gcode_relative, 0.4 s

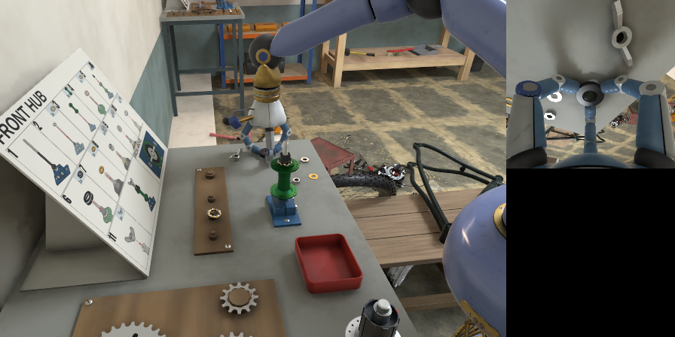R 305 -503 2, -1 1 -100, -27 -96 0, 36, tips 0 -27 132, 22 12 133, -23 13 133. Base. Camera 619 215 451, -31 -79 -53, -93 37 -1

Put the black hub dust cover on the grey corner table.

G91 G1 X0.2 Y-0.2 Z-2.7 A0.0 B0.0 C0.0 S40.6
M100 (thumb) 0.0 -3.8 0.7
M100 (index) 7.8 2.3 3.0
M100 (middle) -8.6 3.6 3.6
